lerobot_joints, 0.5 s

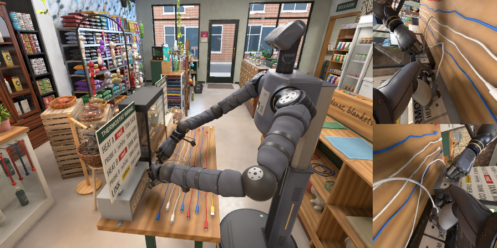R joints 49 11 -67 75 39 -39 -45, 628 81 924, 66 -1 -75, 0 100 -1, 0, tips 18 35 106, 18 58 108, 7 43 69, -10 40 61, -21 40 55. L joints 48 53 -66 81 105 -31 -103, 628 257 924, 66 0 -75, 1 100 0, 0, tips 18 -36 106, 21 -57 108, 7 -43 69, -10 -40 61, -21 -40 55. Torso joints 798. Base. Camera 388 901 1526, 10 -91 -41, -99 -11 0
{"right_j1.pos": 49.0, "right_j2.pos": 10.8, "right_j3.pos": -66.5, "right_j4.pos": 75.3, "right_j5.pos": 39.0, "right_j6.pos": -38.7, "right_j7.pos": -44.5, "right_grip.pos": 0, "right_thumb_x.pos": 17.9, "right_thumb_y.pos": 35.5, "right_thumb_z.pos": 106.4, "right_index_x.pos": 18.4, "right_index_y.pos": 57.7, "right_index_z.pos": 108.2, "right_middle_x.pos": 6.7, "right_middle_y.pos": 43.2, "right_middle_z.pos": 68.7, "right_ring_x.pos": -9.6, "right_ring_y.pos": 40.3, "right_ring_z.pos": 60.9, "right_little_x.pos": -20.6, "right_little_y.pos": 39.6, "right_little_z.pos": 55.0, "left_j1.pos": 48.4, "left_j2.pos": 52.8, "left_j3.pos": -66.3, "left_j4.pos": 81.4, "left_j5.pos": 105.1, "left_j6.pos": -30.7, "left_j7.pos": -103.2, "left_grip.pos": 0, "left_thumb_x.pos": 17.9, "left_thumb_y.pos": -35.8, "left_thumb_z.pos": 105.8, "left_index_x.pos": 20.5, "left_index_y.pos": -56.8, "left_index_z.pos": 108.2, "left_middle_x.pos": 6.7, "left_middle_y.pos": -43.3, "left_middle_z.pos": 68.7, "left_ring_x.pos": -9.9, "left_ring_y.pos": -40.0, "left_ring_z.pos": 60.7, "left_little_x.pos": -20.6, "left_little_y.pos": -39.7, "left_little_z.pos": 54.6, "t1.pos": 798.5, "forward.pos": 0.0, "left.pos": 0.0, "turn_left.pos": 0.0}

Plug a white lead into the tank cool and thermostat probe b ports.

{"right_j1.pos": 50.0, "right_j2.pos": 10.1, "right_j3.pos": -66.8, "right_j4.pos": 72.1, "right_j5.pos": 41.6, "right_j6.pos": -37.2, "right_j7.pos": -46.9, "right_grip.pos": 0, "right_thumb_x.pos": 20.7, "right_thumb_y.pos": 56.2, "right_thumb_z.pos": 92.8, "right_index_x.pos": 23.1, "right_index_y.pos": 37.9, "right_index_z.pos": 94.2, "right_middle_x.pos": 6.7, "right_middle_y.pos": 43.3, "right_middle_z.pos": 65.2, "right_ring_x.pos": -9.6, "right_ring_y.pos": 40.8, "right_ring_z.pos": 57.4, "right_little_x.pos": -20.9, "right_little_y.pos": 40.2, "right_little_z.pos": 52.7, "left_j1.pos": 49.0, "left_j2.pos": 51.4, "left_j3.pos": -65.8, "left_j4.pos": 79.0, "left_j5.pos": 105.7, "left_j6.pos": -32.0, "left_j7.pos": -104.3, "left_grip.pos": 0, "left_thumb_x.pos": 19.1, "left_thumb_y.pos": -46.4, "left_thumb_z.pos": 99.6, "left_index_x.pos": 20.6, "left_index_y.pos": -45.7, "left_index_z.pos": 101.1, "left_middle_x.pos": 6.7, "left_middle_y.pos": -43.3, "left_middle_z.pos": 64.3, "left_ring_x.pos": -9.8, "left_ring_y.pos": -41.2, "left_ring_z.pos": 57.3, "left_little_x.pos": -21.0, "left_little_y.pos": -40.8, "left_little_z.pos": 51.1, "t1.pos": 798.5, "forward.pos": -0.2, "left.pos": 0.0, "turn_left.pos": 0.0}
